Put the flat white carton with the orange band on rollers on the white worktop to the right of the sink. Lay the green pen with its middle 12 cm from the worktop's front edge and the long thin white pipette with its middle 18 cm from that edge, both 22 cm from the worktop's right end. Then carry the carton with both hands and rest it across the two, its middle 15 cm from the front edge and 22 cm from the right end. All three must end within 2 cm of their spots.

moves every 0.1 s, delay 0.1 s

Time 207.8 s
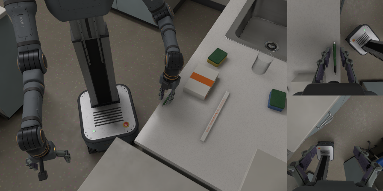C557 R412745331500600500403500477106e394694410 L522764415491599486416500554030e520717504

L500504501
L500503501
L500503501
L499503501
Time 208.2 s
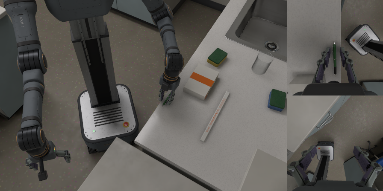C557 R412745331500600500403500477106e394694410 L523766415491599486416500554030e519717504

L499503501
L499499501
hold
hold
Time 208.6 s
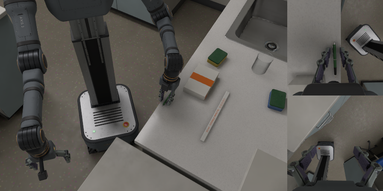C557 R412745331500600500403500477106e394694410 L523766415491599486416500554030e519718504

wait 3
L499498501
L499498501499500500470
hold
hold
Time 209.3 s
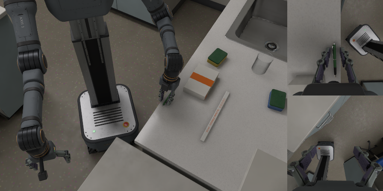C557 R412745331500600500403500477106e394694410 L522766415491598485416500554030e519717505

hold
hold
hold
hold
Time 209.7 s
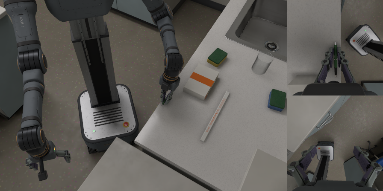C557 R412745331500600500403500477106e394694410 L522766415491598485416500554011e519717505

hold
hold
hold
L500486499
L500475494
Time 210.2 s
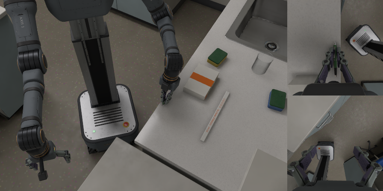C557 R412745331500600500403500477106e394694410 L522766415491598485416500554009e519717505

L502473478
L504480461
L505489448
L504495442
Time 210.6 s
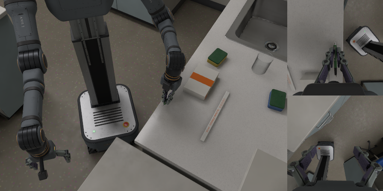C557 R412745332500600500403500477106e394694410 L524758408490598485416500554009e519718495

L504498442500499499500
L504499445
L504502451
L503506459
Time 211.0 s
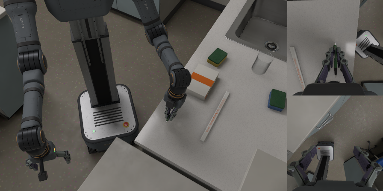C557 R412745331500600500403500477106e394694411 L526757386490599487415499553009e511718471

L502513472
L501519484
L500519494
L500514499
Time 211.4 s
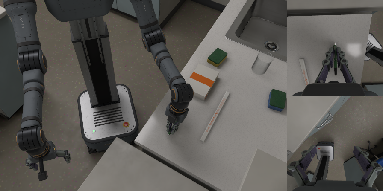C557 R412745331500600500403500477106e394694411 L527763373490599486415499553009e508713459

L500508501
L499503502500499500521
hold
L499499501500500500500
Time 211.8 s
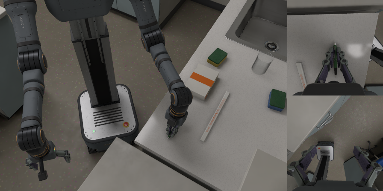C557 R412745331500600500403500477106e394694411 L527766373491599486415500553009e507713459

L500499501
hold
hold
hold
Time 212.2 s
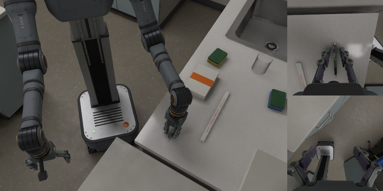C557 R412745331500600500403500477106e394694411 L527766373491599486415500553030e507713459

hold
L499499501500500500470
hold
hold
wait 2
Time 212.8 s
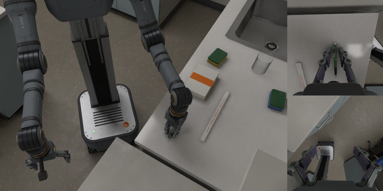C557 R412745331500600500403500477106e394694411 L526766373491599486415500553012e507713459

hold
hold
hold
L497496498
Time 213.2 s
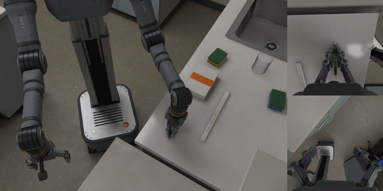C557 R412745331500600500403500477106e394694411 L526766373491599486415500553009e507713459

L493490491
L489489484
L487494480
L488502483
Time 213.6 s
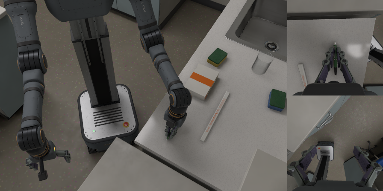C557 R412745331500600500403500477106e394694411 L525764370490599486415499553009e506712456

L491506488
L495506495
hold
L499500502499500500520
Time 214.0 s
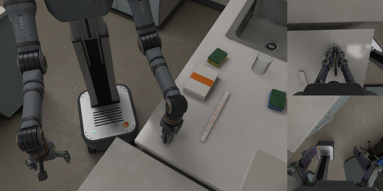C557 R412745331500600500403500477106e394694411 L521766364491599486415499553010e503709451

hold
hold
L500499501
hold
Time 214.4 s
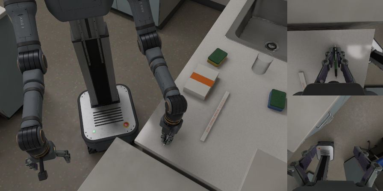C557 R412745331500600500403500477106e394694411 L521766364491598485415500553010e503710452

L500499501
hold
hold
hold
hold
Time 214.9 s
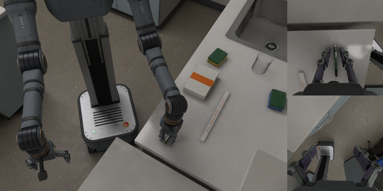C557 R412745331500600500403500477106e394694411 L521766364491598485415500553030e503710451

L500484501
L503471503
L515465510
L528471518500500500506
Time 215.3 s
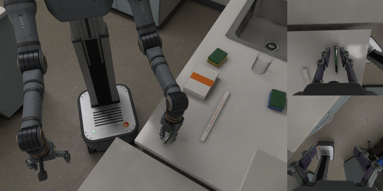C557 R412745331500600500403500477106e394694411 L522760365491598485415500553030e504709452

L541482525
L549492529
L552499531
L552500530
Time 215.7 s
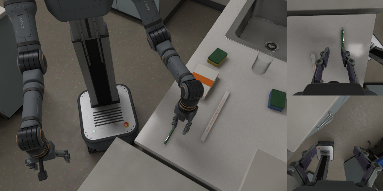C557 R412745331500600500403500477106e394694411 L537754374491598485415500553036e514709457

L550500530
L550500531
L549499530
L548499529
